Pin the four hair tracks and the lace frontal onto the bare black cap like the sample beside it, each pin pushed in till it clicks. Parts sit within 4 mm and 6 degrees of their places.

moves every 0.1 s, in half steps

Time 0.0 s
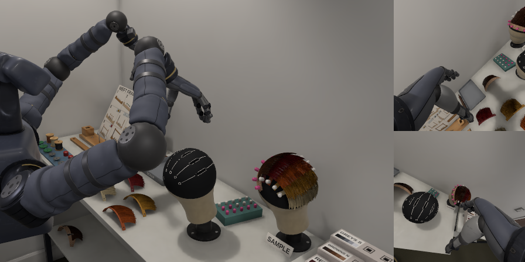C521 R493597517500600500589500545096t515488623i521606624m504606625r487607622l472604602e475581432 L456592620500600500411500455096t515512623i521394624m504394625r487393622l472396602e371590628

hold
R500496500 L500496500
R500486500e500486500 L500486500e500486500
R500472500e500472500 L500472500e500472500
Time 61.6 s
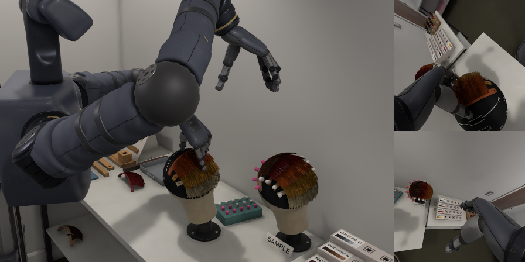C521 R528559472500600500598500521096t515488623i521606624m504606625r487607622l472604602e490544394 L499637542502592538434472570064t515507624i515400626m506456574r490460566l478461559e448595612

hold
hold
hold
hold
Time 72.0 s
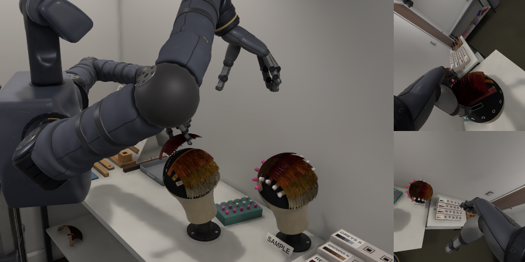C521 R528559472500600500598500521096t515488623i521606624m504606625r487607622l472604602e490544394 L489626553528596506437513576053t515499625i515407626m506455563r490457556l478458551e404589624

L509518482499512496500
L504510495
L500504500501502498500
hold
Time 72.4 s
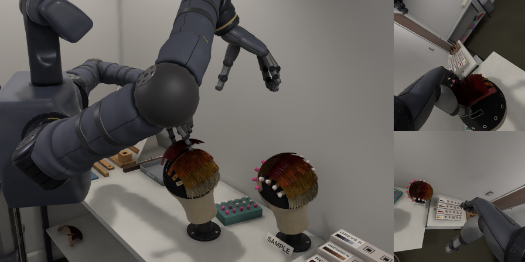C521 R528559472500600500598500521096t515488623i521606624m504606625r487607622l472604602e490544394 L490629550530595505441515580053t515499625i515407626m506455563r490457556l478458551e406590624

hold
hold
hold
hold
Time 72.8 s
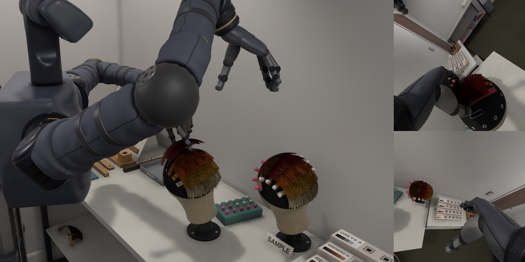C521 R528559472500600500598500521096t515488623i521606624m504606625r487607622l472604602e490544394 L490629550531595505441515580053t515499625i515407626m506455563r490457556l478458551e406590624

hold
L500506500
L500512500
L504516499501500498500
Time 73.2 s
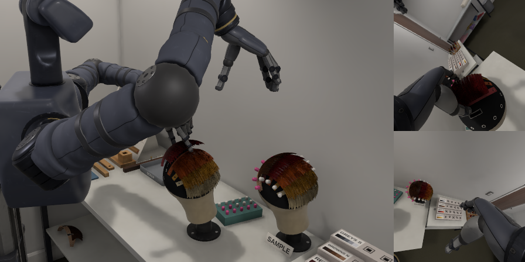C521 R528559472500600500598500521096t515488623i521606624m504606625r487607622l472604602e490544394 L490630550531595505441515580053t515499625i515407626m506455563r490457556l478458551e406590624

L504516499
L504512499
L504508499
L505504498
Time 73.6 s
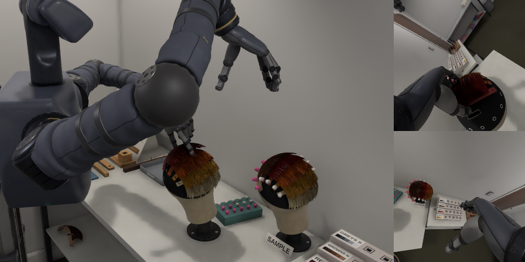C521 R528559472500600500598500521096t515488623i521606624m504606625r487607622l472604602e490544394 L491633550531595505442515580053t515499625i515407626m506455563r490457556l478458551e407591623

hold
L503500499
L504502499
L503502499
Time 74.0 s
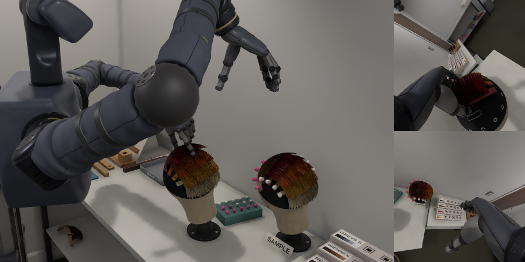C521 R528559472500600500598500521096t515488623i521606624m504606625r487607622l472604602e490544394 L492633550531595505442515580053t516499625i515407626m506455563r490457556l478458551e408591623

L500504500
L500504500
L500504500
hold
